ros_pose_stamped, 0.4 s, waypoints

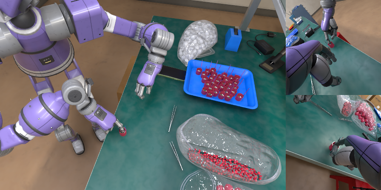R 406 99 779, -10 -7 -99, 81 57 -12, 0, tips 33 78 95, 29 110 121, 5 40 64, -10 38 59. L 359 303 834, 0 0 -100, -50 87 0, 44, tips 15 -17 124, 24 -76 125, 7 -76 125, -10 -40 66. Camera 777 36 1453, -51 32 -80, 52 85 1
right_pose: {position: {x: 0.4063, y: 0.0989, z: 0.7791}, orientation: {x: -0.461, y: -0.885, z: 0.054, w: 0.030}}
right_gripper: {position: 0.0000}
right_thumb: {thumb_x: 0.0332, thumb_y: 0.0779, thumb_z: 0.0946}
right_index: {index_x: 0.0288, index_y: 0.1099, index_z: 0.1215}
right_middle: {middle_x: 0.0051, middle_y: 0.0401, middle_z: 0.0637}
right_ring: {ring_x: -0.0098, ring_y: 0.0377, ring_z: 0.0585}
left_pose: {position: {x: 0.3590, y: 0.3034, z: 0.8344}, orientation: {x: 0.259, y: -0.966, z: 0.001, w: 0.001}}
left_gripper: {position: 0.0438}
left_thumb: {thumb_x: 0.0146, thumb_y: -0.0171, thumb_z: 0.1240}
left_index: {index_x: 0.0238, index_y: -0.0757, index_z: 0.1252}
left_middle: {middle_x: 0.0066, middle_y: -0.0761, middle_z: 0.1252}
left_ring: {ring_x: -0.0099, ring_y: -0.0403, ring_z: 0.0656}

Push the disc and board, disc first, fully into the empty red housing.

right_pose: {position: {x: 0.4064, y: 0.0977, z: 0.7650}, orientation: {x: -0.461, y: -0.885, z: 0.062, w: 0.032}}
right_thumb: {thumb_x: 0.0332, thumb_y: 0.0778, thumb_z: 0.0946}
right_index: {index_x: 0.0289, index_y: 0.1091, index_z: 0.1218}
right_middle: {middle_x: 0.0051, middle_y: 0.0401, middle_z: 0.0636}
left_pose: {position: {x: 0.3593, y: 0.3034, z: 0.8340}, orientation: {x: 0.259, y: -0.966, z: 0.001, w: 0.001}}
left_thumb: {thumb_x: 0.0147, thumb_y: -0.0172, thumb_z: 0.1240}
left_index: {index_x: 0.0237, index_y: -0.0755, index_z: 0.1251}
left_middle: {middle_x: 0.0066, middle_y: -0.0756, middle_z: 0.1251}
left_ring: {ring_x: -0.0099, ring_y: -0.0403, ring_z: 0.0657}
